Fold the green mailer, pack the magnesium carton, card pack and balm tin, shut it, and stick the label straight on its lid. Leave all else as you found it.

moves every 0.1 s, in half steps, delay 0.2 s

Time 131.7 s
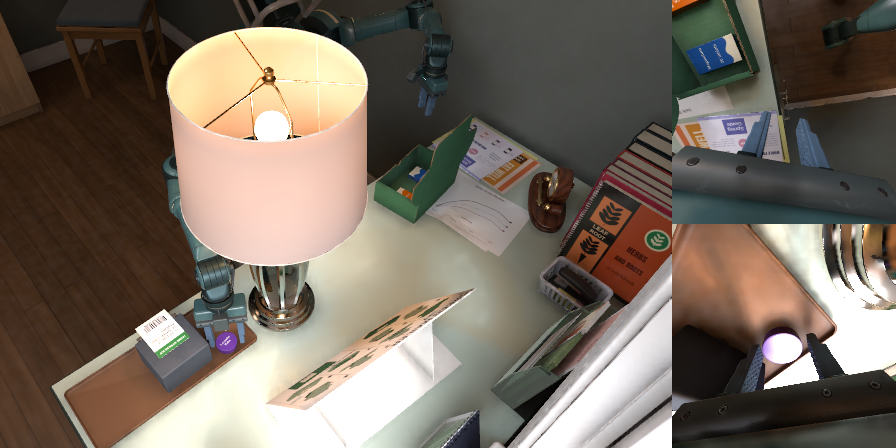C549 R447781401507598482598496518057e413725481 L575748584500600500465500594034e573708659

hold
R500500500
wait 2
R500500500500500500494
R500496500
R500478500
R499454502
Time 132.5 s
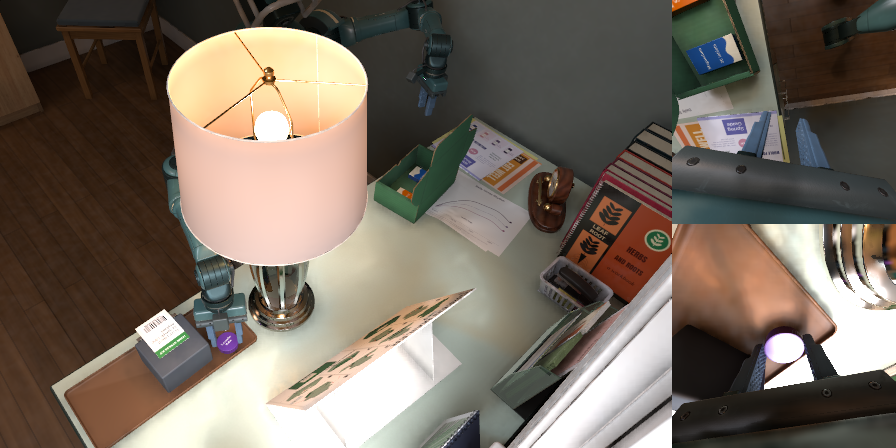C549 R447781401507598482598496518048e413725481 L575748584500600500465500594034e573708659

R499438504
R498438506
R499460504
hold
hold
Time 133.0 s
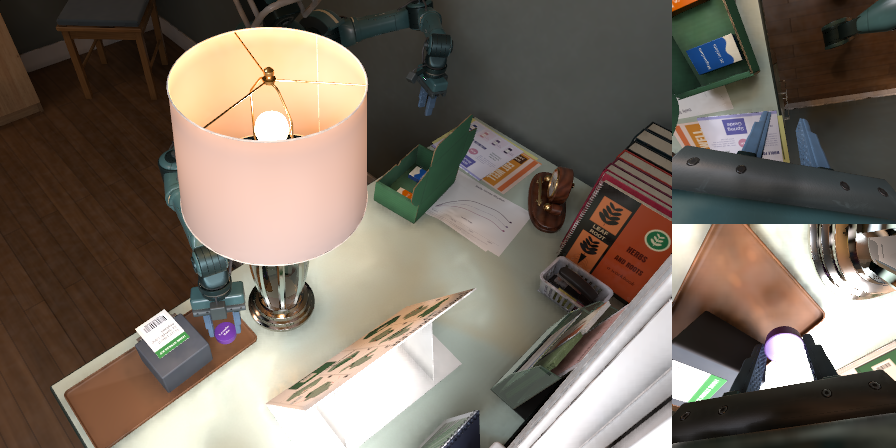C549 R446767402507598481598496518048e411720481 L575748584500600500465500594034e573708659

hold
R500500500
hold
hold
R497500501
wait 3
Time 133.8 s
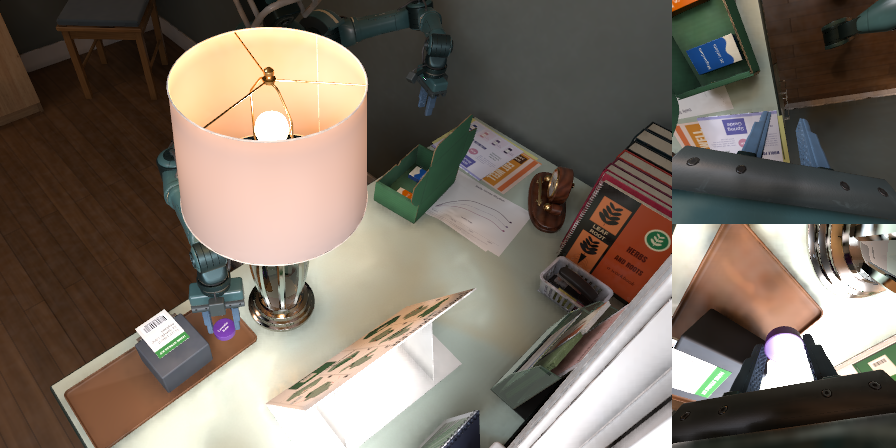C549 R446767402507598482598496518048e411720481 L575748584500600500465500594034e573708659

R475500527
R451500557
R440498570
R443498577
R452500593
R463504607503502499500
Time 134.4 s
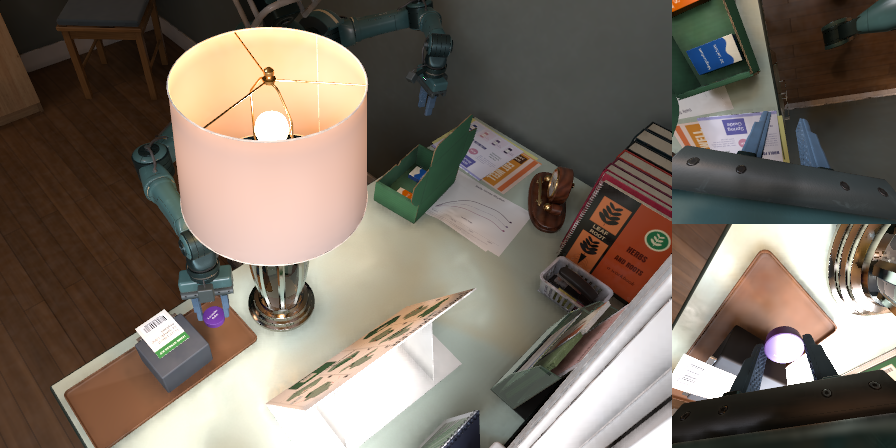C549 R436767414507598481598497518048e387722489 L575748584499600500465500594034e573708659

R485504619503504499500
R507502621503506499500
R534500620504508501500
R558500612506510499500
R575500604506510499500
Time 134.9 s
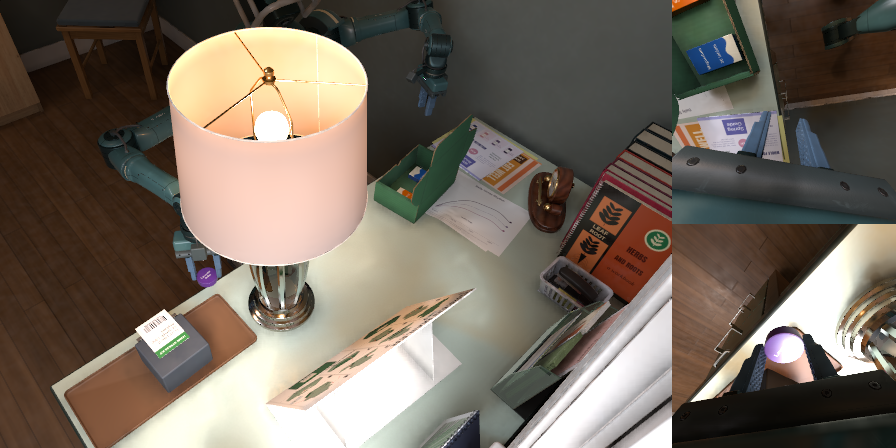C549 R431768445506598481599497514048e369723502 L575748584499600500465500594034e573708659

R586498599504510501500
R591496595504510501500
R593494592503510499500
R598492588504510501500e583488446 Le500500500
R603490579504512501500e601480444
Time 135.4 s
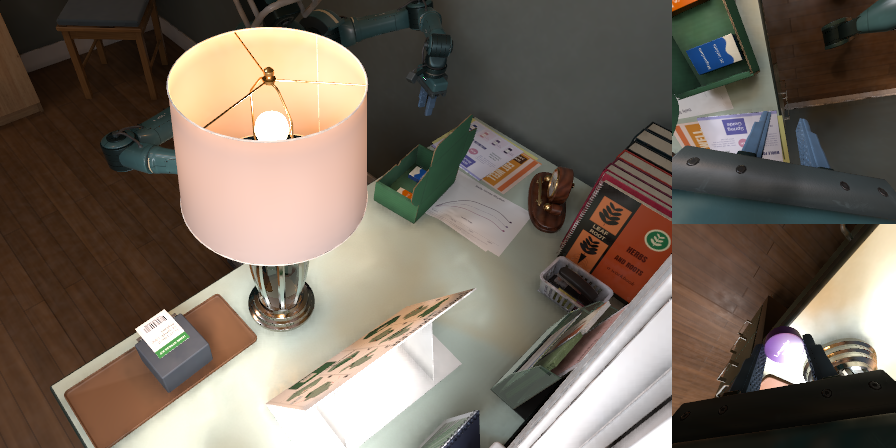C549 R455767475504599483600497503048e379722494 L575748584500600500465500594034e573708659

R607484570503512499500
R609484567503510499500
R610484562503510499500
R611482560503512499500
R611482560503512499500e628474498
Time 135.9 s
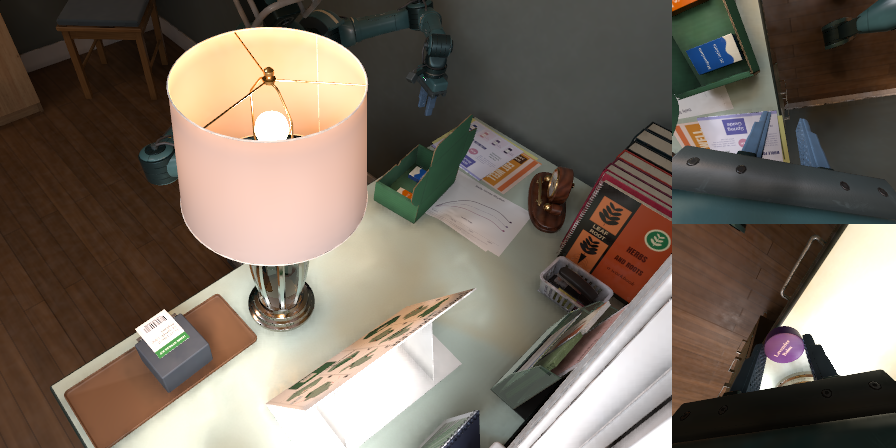C549 R482764493501599485600498494048e412717481 L575748584500600500465500594034e573708659

R612482559503510499500
R610484558503510499500
R609486557503508499500
R606490553501508498500
R604492549501508498500
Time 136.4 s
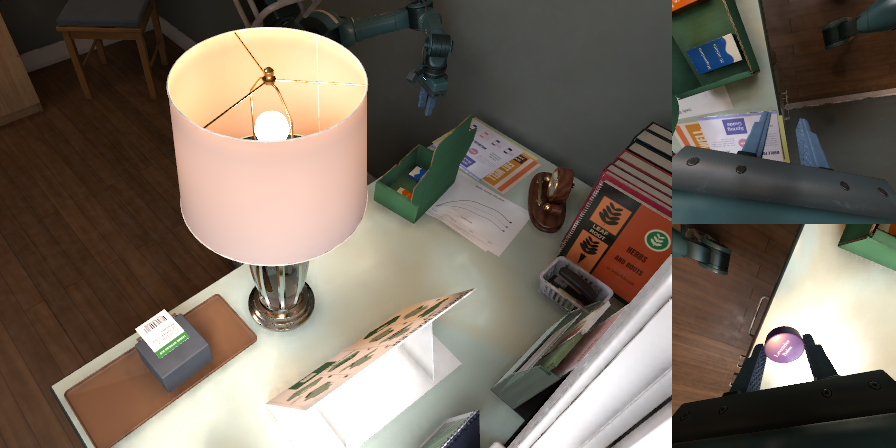C549 R515758511498599488598499482048e448712485 L575748584500600500465500594034e573708659

R603494548501506498500
R603494548501506498500
R604496546501506498500
R602496545500506500500
R597496542500504500500
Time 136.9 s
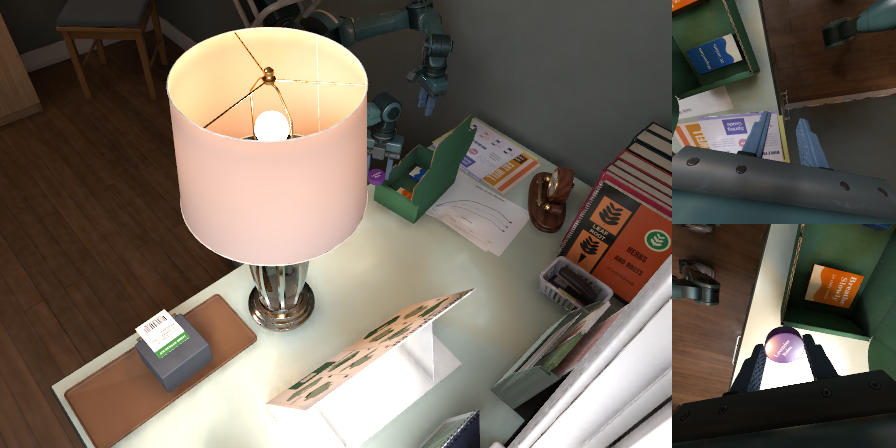C549 R544756525497599489597500475048e476710502 L575748584500600500465500594034e573708659

R587496538499504497500
R576506530499504497500
R558538517
R538566503
R519578496
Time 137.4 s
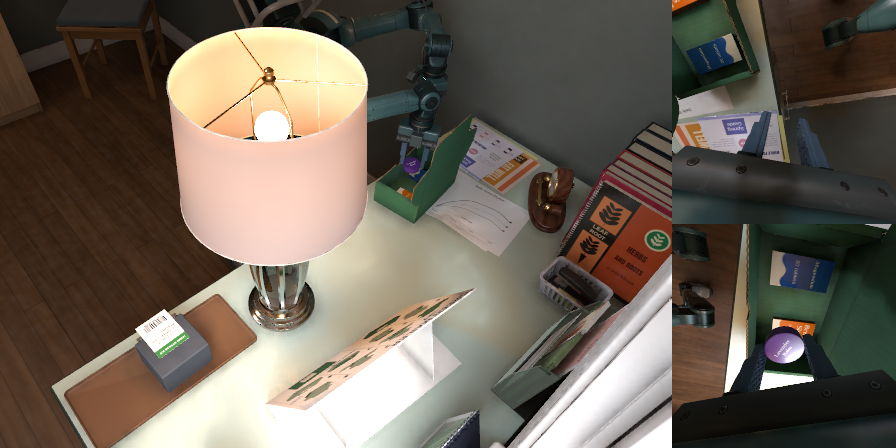C549 R566759535497599490596500471048e494713528 L575748584500600500465500594034e573708659

R506578494500500500500
R501564498
R500552500
R499540497
R499530497498500499510
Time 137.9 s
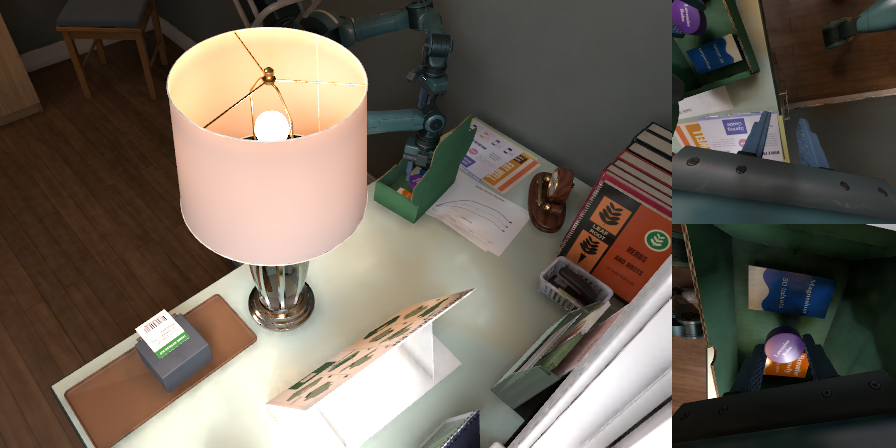C549 R569777535497599490596500471048e496723531 L575748584500600500465500594034e573708659

R500516500500500500509
hold
hold
hold
hold
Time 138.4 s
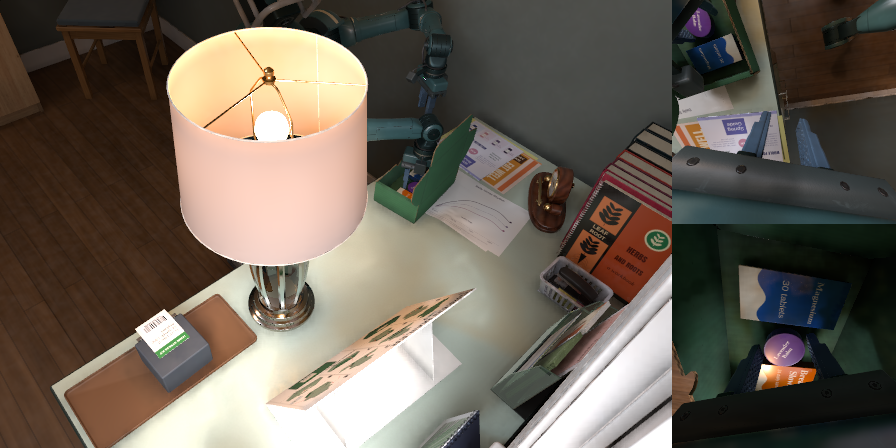C549 R569782535497599490596500471057e496725531 L575748584500600500465500594034e573708659

R497456501 L502488494496472507500
R496412499 L504476486491444513500
R494396501 L506470483489436517500
R494404501 L508470481489436517500e497490505
R488422492504504498500 L509472482492436519500e497488501
R479440481505506496496 L510472480496438524500e500492493
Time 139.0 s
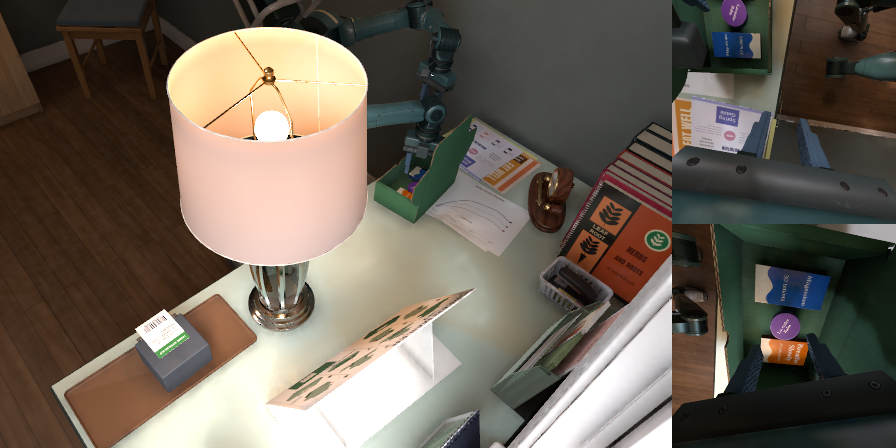C549 R567759535497600490596500470057e495714530 L576741580489599489423499563034e573707659

R472460470508508495500 L513474477499440528500e502494487
R470472466510508495495 L515474477500440529500
R468476465512510493500 L517474478500440529500
R466476464510510492500 L517474478500440529500
R467476462509510494500 L517474478502440530500
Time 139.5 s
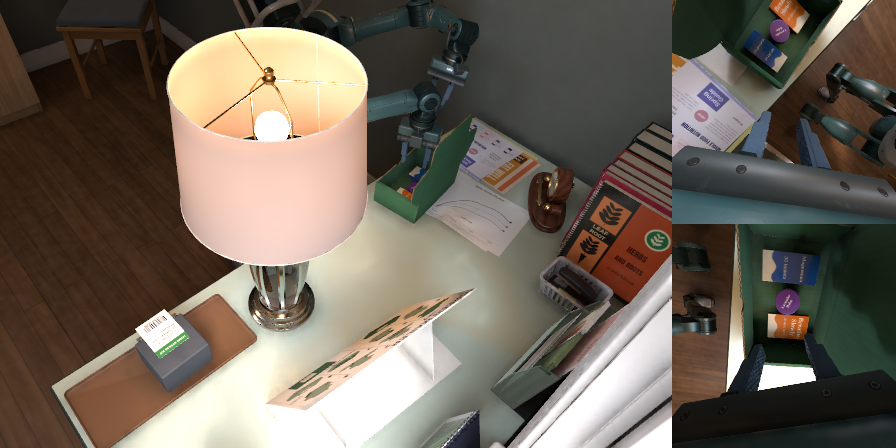C549 R559749527503600499593497462052e486708515 L580734574473593477404475510034e573705656

R469476463510508495495 L518474476502440530500
R471476464510508495500 L520474477503442528500
R474476464510510495500 L520476480504442531500
R481476464510510495500 L521478483508444536500
R488478464510508495496 L523482486512448541500e499494487
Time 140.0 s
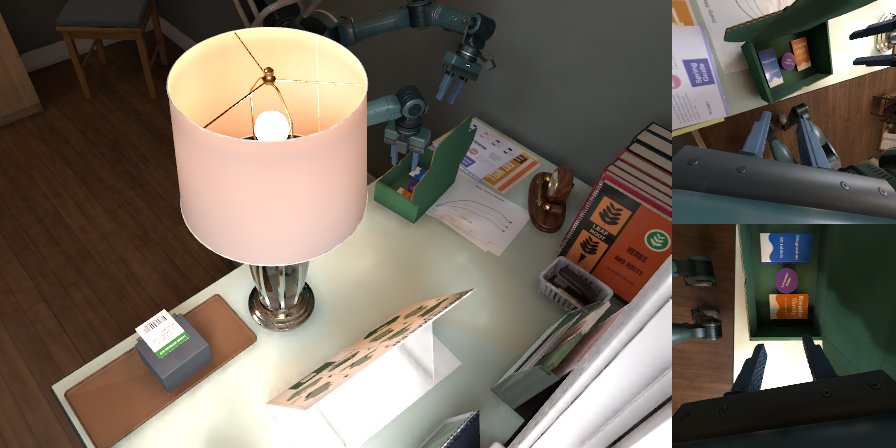C549 R551742516509599508589496454047e475708502 L585727568464585461425449458034e573704654

R494478462510508495500 L525484488513450542500e500492481
R495480463510508495500 L524486489513452542500
R497480465509508497500 L524488489514454545500
R498478463509508497496 L527486489514454545500
R499478466510508495500 L528486487514454545500
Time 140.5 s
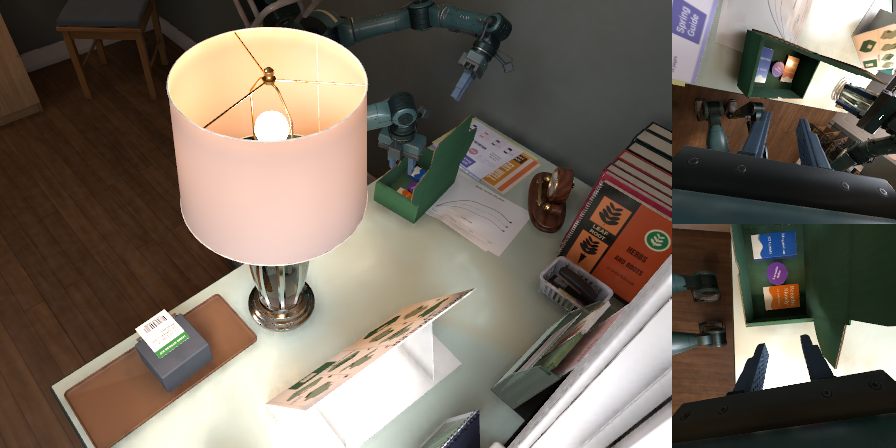C549 R550736506514598517585497447039e470707498 L592723565452573452479437426034e573704649

R499478466510508495500 L528486487514452545500
R501482465509508497500 L525486483515454546500
R504486469508508495500 L521488478516456549500
R510494473507506497500 L515492467517460551500
R517502478506504499496 L508496458518466553500
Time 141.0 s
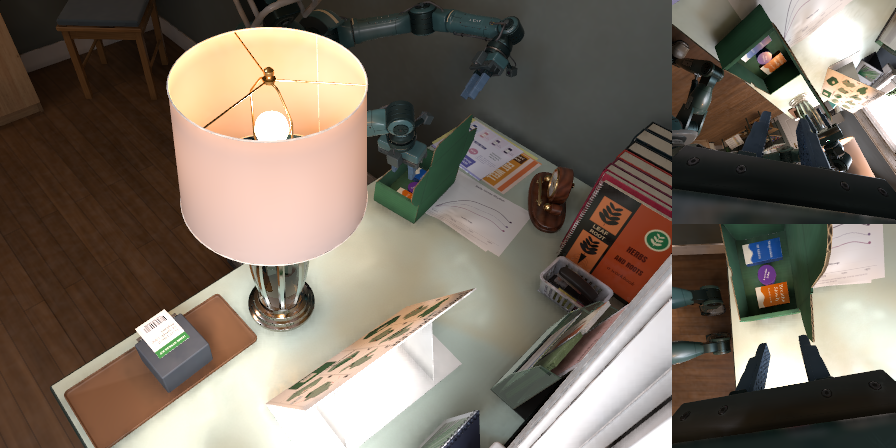C549 R550731497520595524580498440039e470706498 L598719559447558439540453421034e574705644

R519506482506504499500 L507498452520468554500
R519508482507506497500 L504498450522468555497
R519514486 L498500448518472550500
R519524493504504498493 L490508446514476540500
R518536502 L477518444509486523493
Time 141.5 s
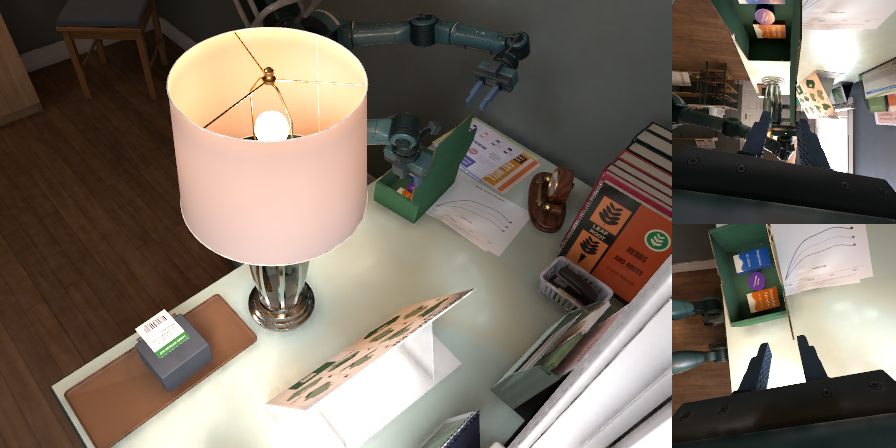C549 R555733493522593529578500438035e476705504 L599719547441544432573493432034e573708630

R514544512500500500486 L465526448503496507480
R510542514 L467522459
R508532510500500500490 L480516475500500500479
R504516505 L489506488
R502504501 L498502496
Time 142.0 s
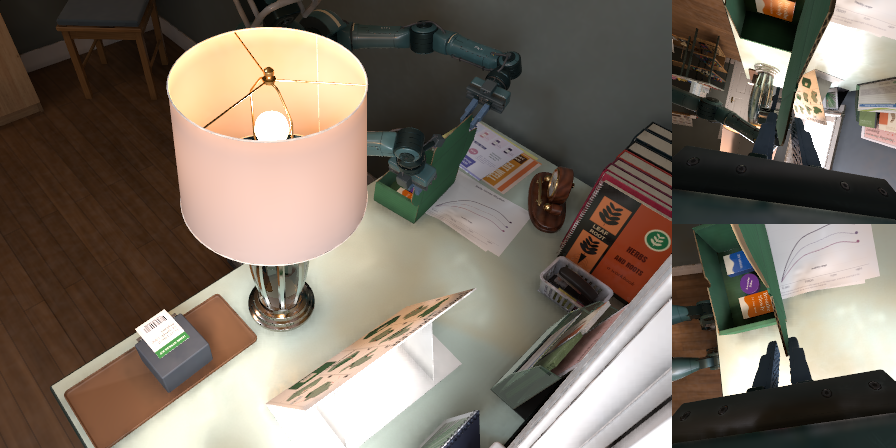C549 R558743495523593530578501437008e477711503 L592724535441541430577503436011e573711628

hold
R500500500500500500492 L500500500500500500494
hold
hold
hold
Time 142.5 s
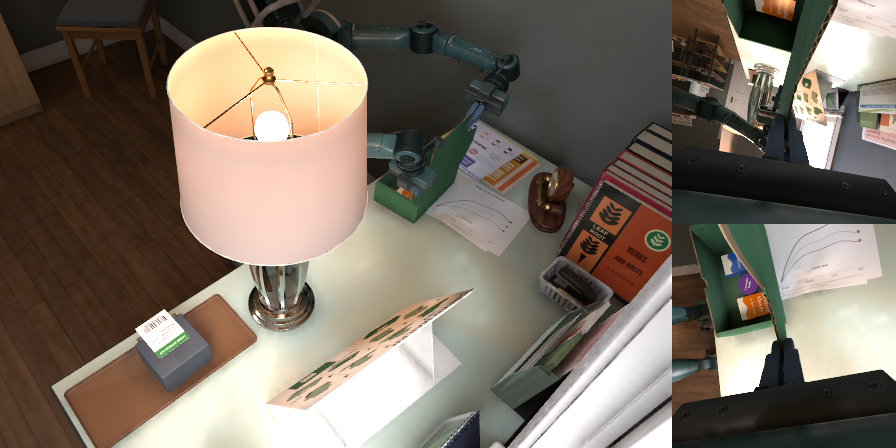C549 R559744495523593530578501437003e477711503 L591725535441541430577503437002e573711628

L495500504481500478500e505492547
L489502510465498455500
L488504514459498449500
L491508511459500449500
L490510508460500448500
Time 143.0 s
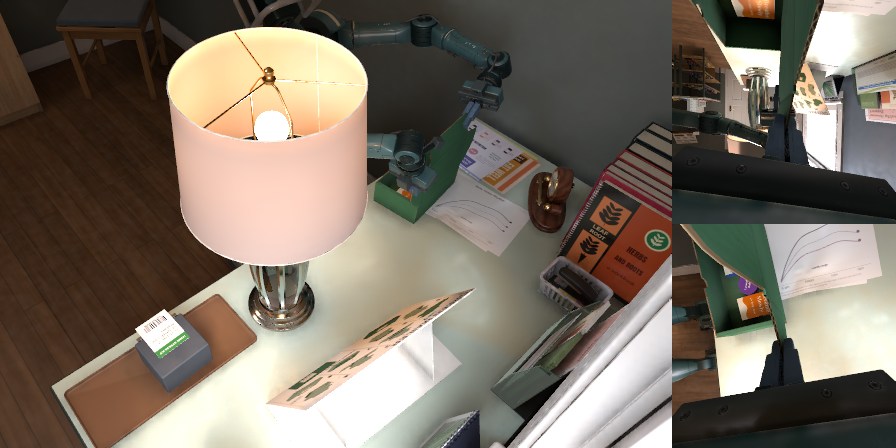C549 R559744495523593529578500437002e477712503 L589725537453538420572465441002e575711643

L492512509458498447500
L495514508458498447500
L496516507460498448500
L497516505460496448500
L498518503458496447500
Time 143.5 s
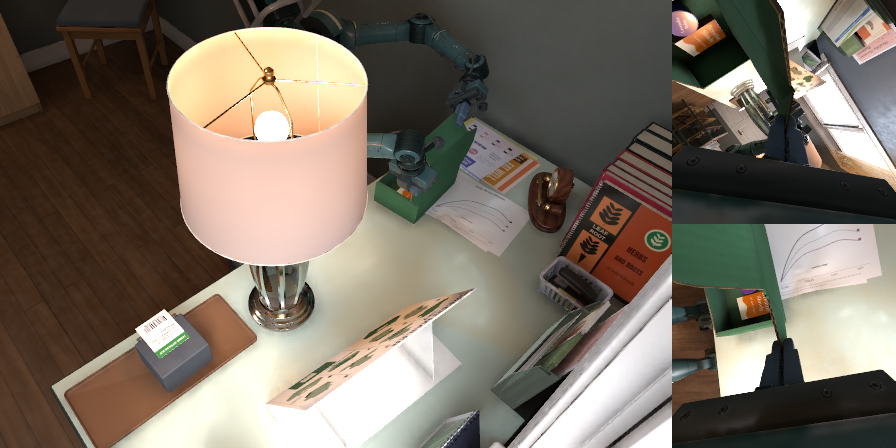C549 R559744495523593529577500437002e477711503 L586728539466524409546420462002e575721658

L501518503458496447500
L502518501460496448500
L503518499460496448500
L504518498459496449500
L505518496457496448500
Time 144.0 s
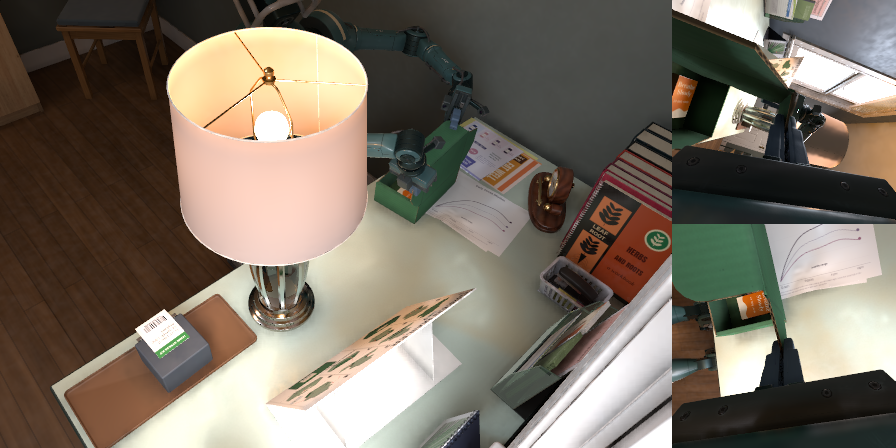C549 R559744495523593528577500437002e477711504 L585732540472501404501400499002e572738663

L506516494460496452512
L505510496476496470500
L502506497492498490500
hold
L502504504501500503510
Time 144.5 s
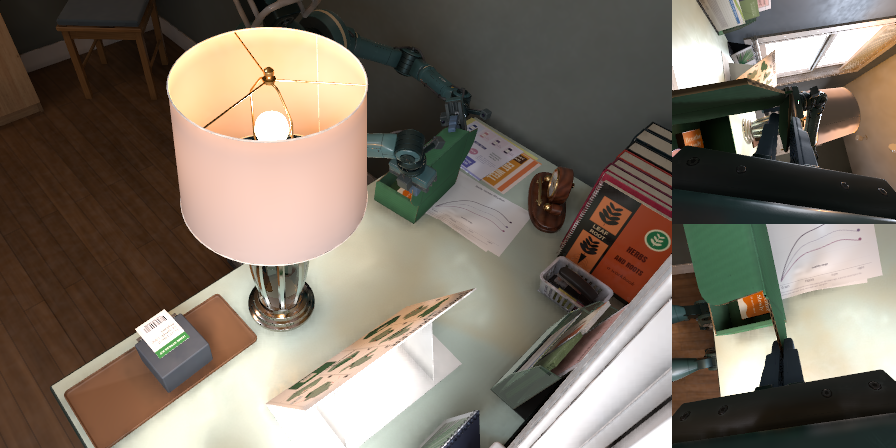C549 R559744495523593529578500437002e477711503 L586735539471484406469409525015e569751659

L509508537504500505500
L519508570508502505505
L526500570513512487500
L527490551515524467500
L524482532516530453500
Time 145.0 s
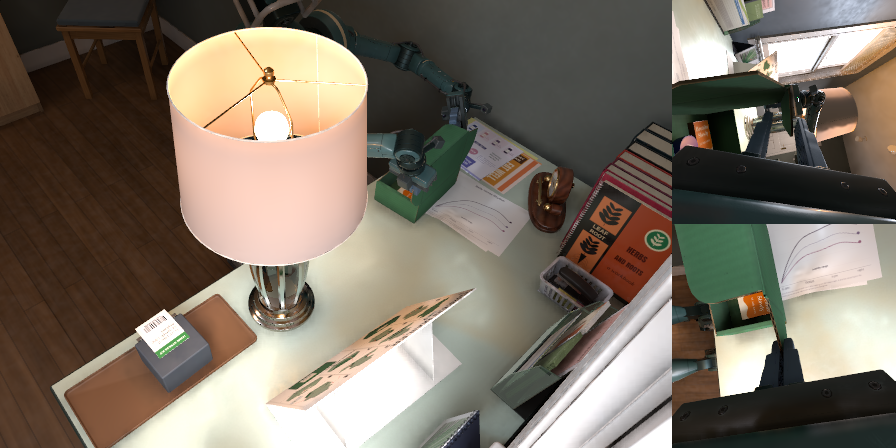C549 R559744495523593530578501437002e477712503 L589736551467490406467408521029e569747667

L521482523517532449500
L522482521517532449500
L524482523517532449503
L523484520517532449500
L523488515515532448500
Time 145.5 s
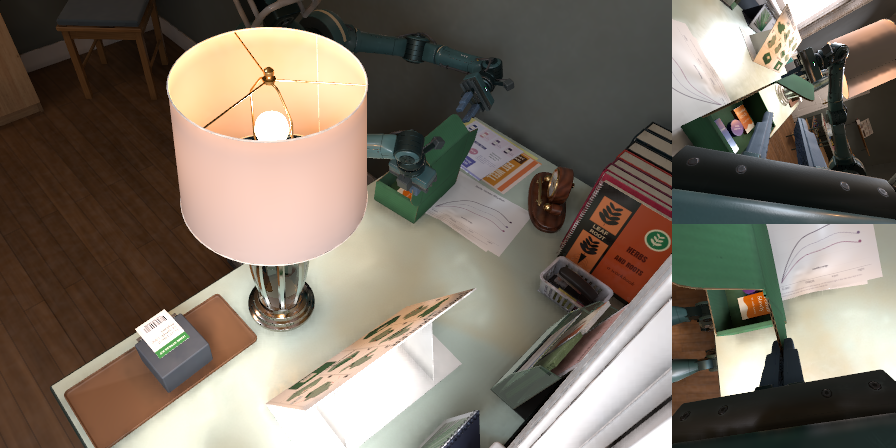C549 R559744495523593530578501437002e477712503 L597731558445525420434428523029e575734653

L520496506515532448500
L516502498518532447500
L513506492518532447500
L513510487516532446500
L517510485516532446500
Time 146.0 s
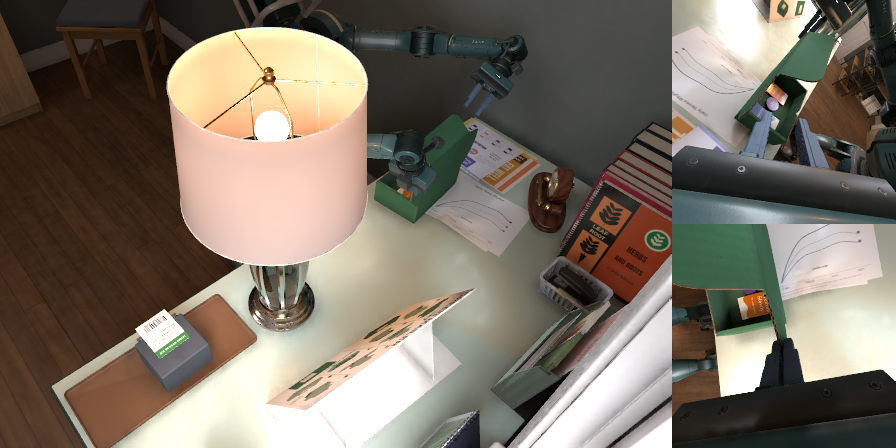C549 R559744495523593530578501437002e477712503 L602730559446564445416463539032e575717634

L519508486517532449503
L519508486517530449500
L519506489516528450500
L512502493508518469500
L505500496502506489500
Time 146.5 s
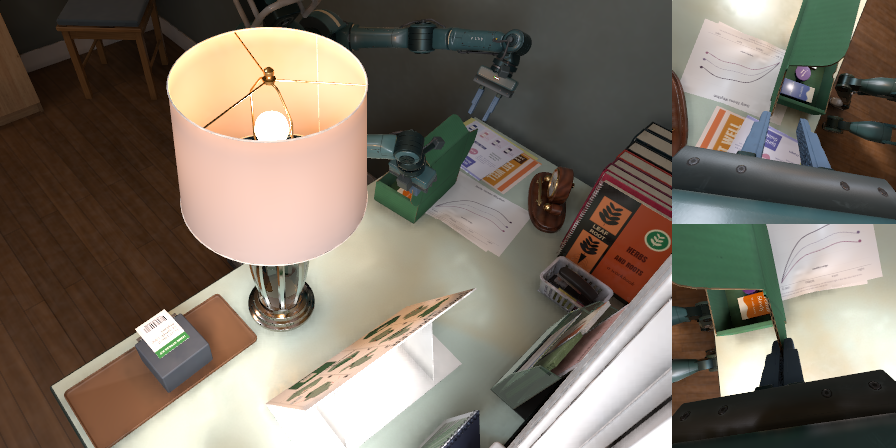C549 R559744495523593530578501437002e477712503 L608732556474592471422498563035e570706621

hold
hold
hold
hold
L496530488500502500496
L494556477502504501481
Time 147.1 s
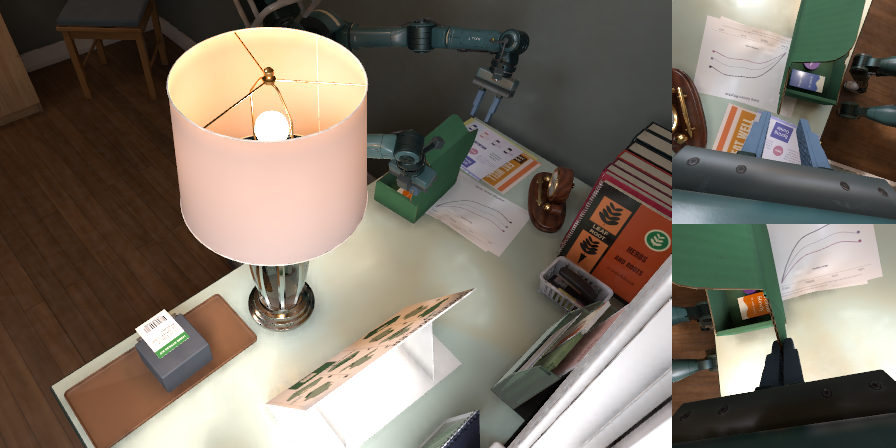C549 R559744495523593530578501437002e477712503 L608732555476593471423499563035e570706621

L491560477
L489548483500500500478
R500500500500502500500 L493528493
R501500503500508500500 L497508498500496500500
R495500508499526502500 L491502503502478501500
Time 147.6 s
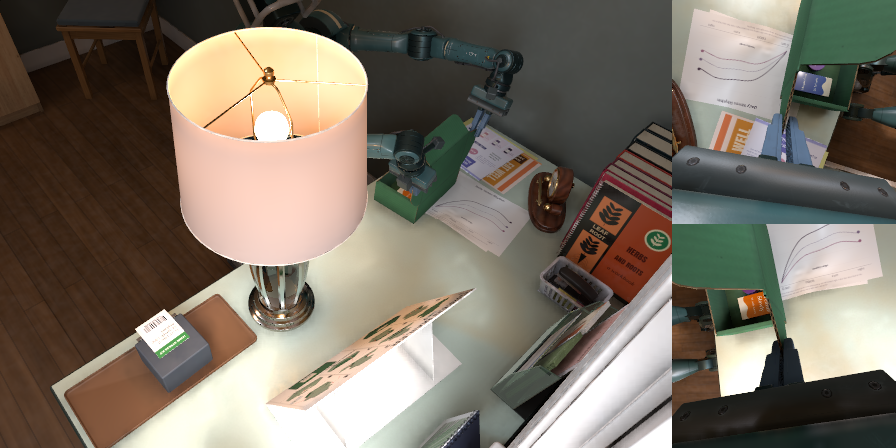C549 R559744495523593530577501437002e477712503 L606745551475593472423499564003e572713621

R490500515500546500500 L482502510502456501500e518508571
R487498520500556500500 L476502511502444501500
R487498523500560500500 L473502509502438501500
R491498528500562500500 L472502506503438502500
R494498527500564500500 L472502503503438502500
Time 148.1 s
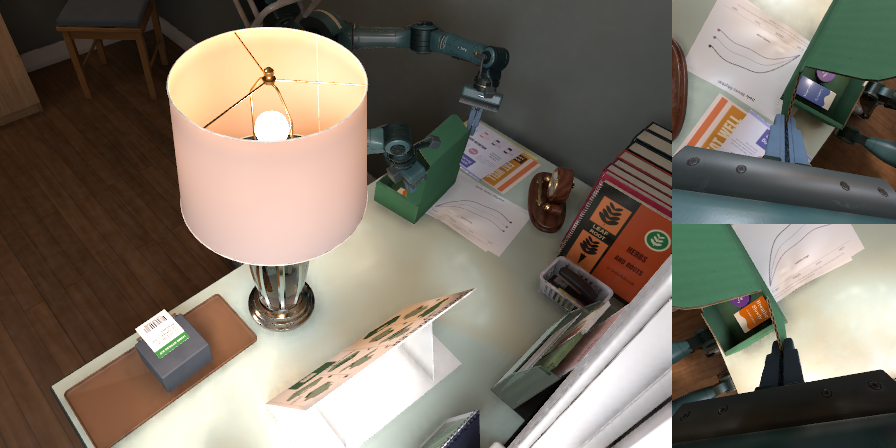C549 R555744499534593515539501408002e465713493 L601745553491593464403500523002e575715638

R499498528500564500500 L472504499503436502500
R500496529500562500500 L473504497503436502500
R505496529500562500500 L473504494503438502500
R509498527500562500500 L475504491503438502500
R510498525500562500500 L477504487503436502500
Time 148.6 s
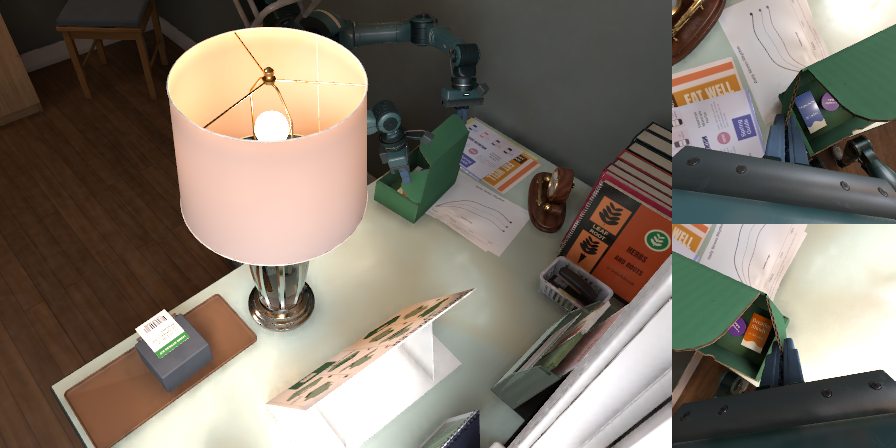C549 R554744506536593495484500401002e463709493 L594745553512593464405500468002e575713645

R512498525500562500500e532474531 L478504486503436502500
R511500524499558494500 L478508486499442497500
R506504523493550488500 L479512491493450493500
R499510523488534482500 L481516500487464487500
R491514521482520476500 L483522508483480479500
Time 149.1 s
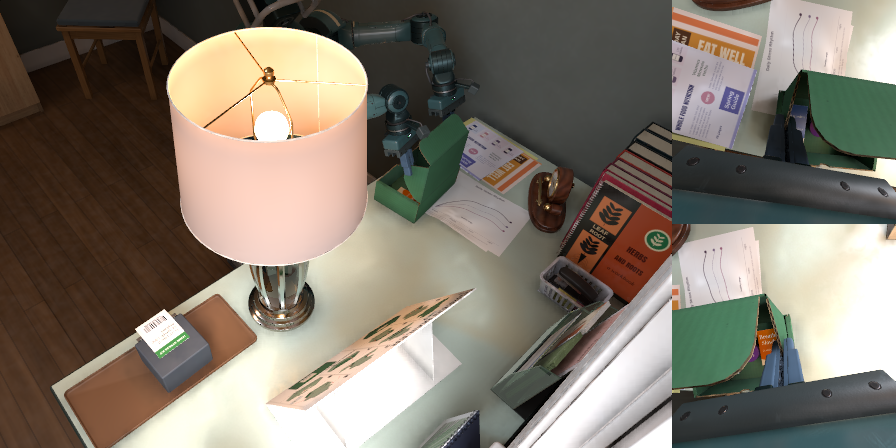C549 R557744513531591473434500425002e470703499 L588745550532591473436500423002e574710639

R485518519480506472500 L484526513480492475500
R483518515478498471500 L485528516480500472500
R484520513477496473500 L487530516480502472500
R484522513476496475500 L490532515481504471500
R485524512476496475500 L493534514483504472500
